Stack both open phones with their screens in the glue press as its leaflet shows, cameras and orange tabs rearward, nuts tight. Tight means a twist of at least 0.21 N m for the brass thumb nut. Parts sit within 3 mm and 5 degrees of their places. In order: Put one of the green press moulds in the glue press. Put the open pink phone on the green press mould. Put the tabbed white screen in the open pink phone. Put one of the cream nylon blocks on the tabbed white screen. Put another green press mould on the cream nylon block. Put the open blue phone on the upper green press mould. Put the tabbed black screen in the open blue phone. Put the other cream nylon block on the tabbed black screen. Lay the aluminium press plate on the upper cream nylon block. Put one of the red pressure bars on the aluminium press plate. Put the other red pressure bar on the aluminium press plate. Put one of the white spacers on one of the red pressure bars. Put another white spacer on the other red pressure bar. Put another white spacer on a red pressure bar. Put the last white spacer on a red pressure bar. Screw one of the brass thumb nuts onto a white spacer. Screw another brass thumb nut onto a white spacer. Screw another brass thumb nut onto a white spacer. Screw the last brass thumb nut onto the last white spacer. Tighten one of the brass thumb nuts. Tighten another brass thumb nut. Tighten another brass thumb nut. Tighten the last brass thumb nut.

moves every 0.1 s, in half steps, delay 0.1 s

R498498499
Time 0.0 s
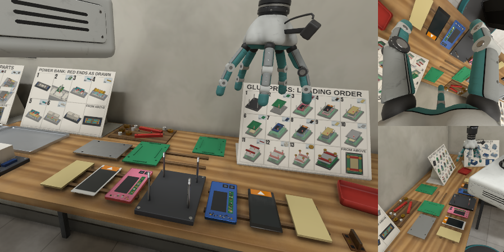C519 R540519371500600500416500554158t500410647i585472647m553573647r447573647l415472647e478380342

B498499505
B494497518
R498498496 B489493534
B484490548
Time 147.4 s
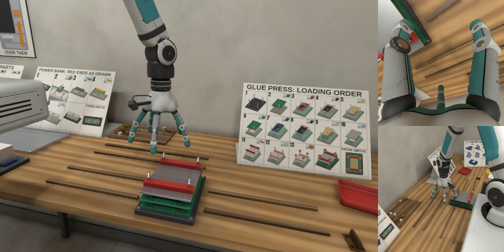C519 R479564414500600499508501600158t500410647i586472647m553573647r447573647l414472646e436417373

R473510615502490501500
R472510614502490501500
R473510612503490499500
R475510608503490499500
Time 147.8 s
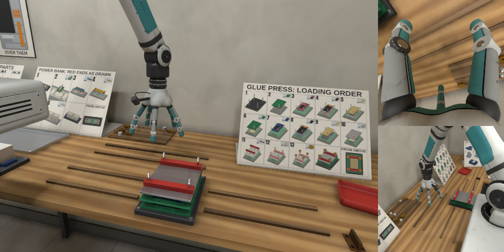C519 R473567439500600499500501600158t500410647i586472647m553573647r447573647l414472646e435424387

R475512604502492501500
R476514598502492501500
R479516594503492499500
R480518588503494499500
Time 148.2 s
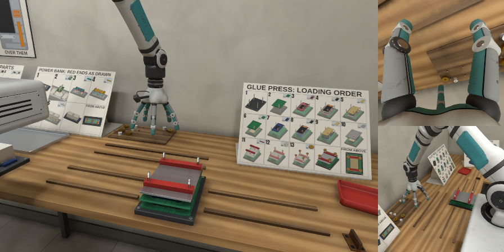C519 R468570463500600499494501600158t500410647i586472647m553573647r447573647l414472646e432433400

R481520579
R486524559
R492524537
R495514516
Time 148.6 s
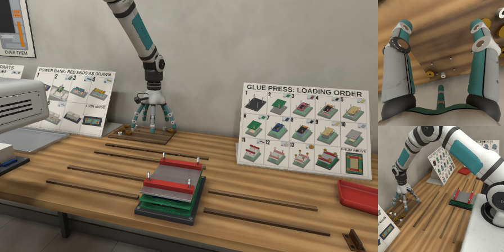C519 R464576479500600500492500600158t500410647i586472647m553573647r447573647l414472646e431444409

hold
R501498498
hold
R501500498
R503500499496498502500
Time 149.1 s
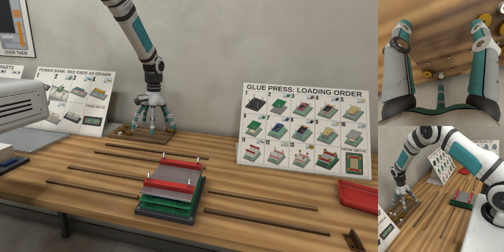C519 R464577480500600500492500600158t500410647i586472647m553573647r447573647l414472646e431447411

R503500502491498507500
R502502504489498507500
R503504502490498506500
R503502502492500505500
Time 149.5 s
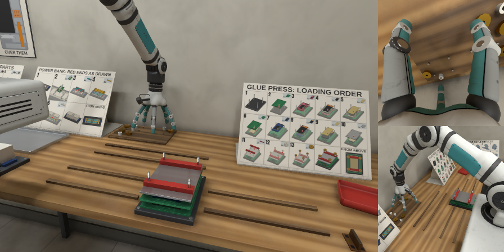C519 R464577481496600495491505599158t500410647i586472647m553573647r447573647l414472646e432451412

R503502502492500505500
R502506501
R499512497
R499512497
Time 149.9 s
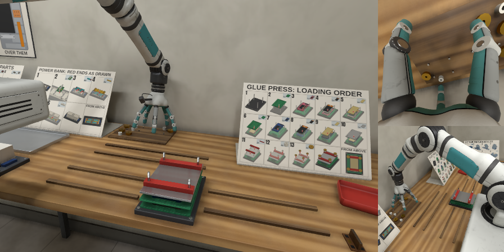C519 R465579481493599489490510599158t500410647i586472647m553573647r447573647l414472646e433456414

R499512497
R501508498
R501504498
R498500496
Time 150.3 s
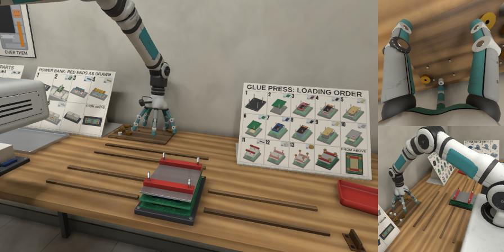C519 R465582481493599489490510599158t500410647i586472647m553573647r447573647l414472646e433457415

R497498493
R494498490
R492498486
R490498482
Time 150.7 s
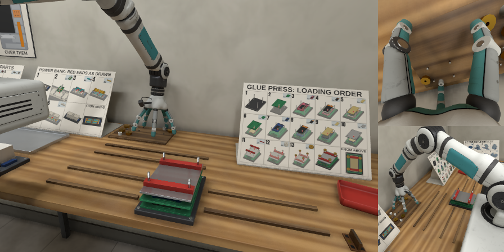C519 R464582480493599489490510599158t500410647i586472647m553573647r447573647l414472646e433456414

R489498479
R487498478
R489498479
R491496480
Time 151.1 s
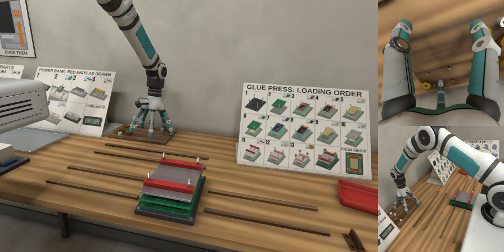C519 R461582476493599489490510599158t500410647i586472647m553573647r447573647l414472646e432453413

R491498483
R494498490
R497496493
R499490497
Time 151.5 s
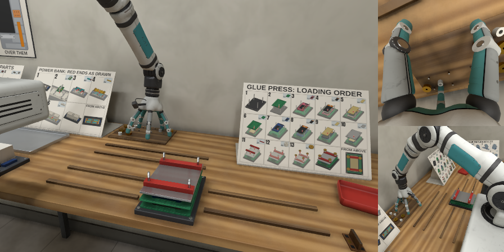C519 R460582473494599489490510599158t500410647i586472647m553573647r447573647l414472646e432450412

R501484498t500502500i498501500m499498500r501499500l502500500
R502480501503500499500t500505500i495502500m497496500r503496500l506502500
R502478501505500499500t500508500i492503500m495493500r505493500l508503500
R505484503507504497500t500510500i491503500m494492500r506492500l509503500
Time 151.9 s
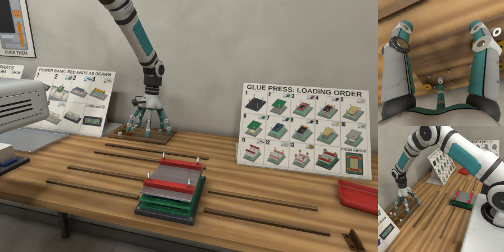C519 R460579473494599490490509599158t500412647i583473647m551571647r448571647l417473647e431448411

R509492505506510494500t500509500i490503500m494492500r506492500l509503500
R511496509506512494500t500507500i490503500m494492500r506492500l510503500
R510496511508512495500t500506500i490503500m494491500r506491500l511503500
R511496509508512495500t500506500i490503500m493491500r506491500l511503500
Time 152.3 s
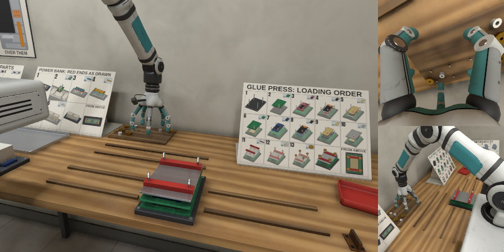C519 R461577475497600495496505600135t500424647i571477647m544561647r456561647l428477647e431446410

R511496509508512495500t500506500i490503500m493491500r507491500l511503500
R512496512505512496500t500507500i490503500m493491500r507491500l511504500
R511496509503512499500t500507500i489503500m494491500r507491500l511504500
R511496509500512500500t500508500i489504500m493491500r507491500l511504500
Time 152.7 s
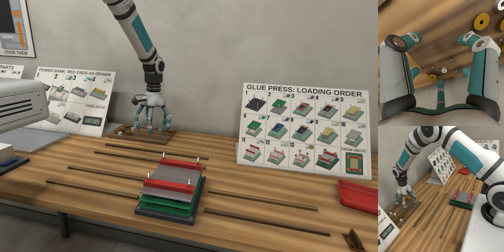C519 R464577478500600500506500600111t500432647i559481647m536550647r464550647l442481647e431445410

R511496509500512500500t500509500i489504500m493490500r507491500l511504500
R510496511500512500500t500509500i489504500m493490500r507491500l511504500
R509498508500510500500t500509500i489504500m493490500r507490500l511504500
R505498503500506500500t500509500i489504500m493490500r507490500l511503500
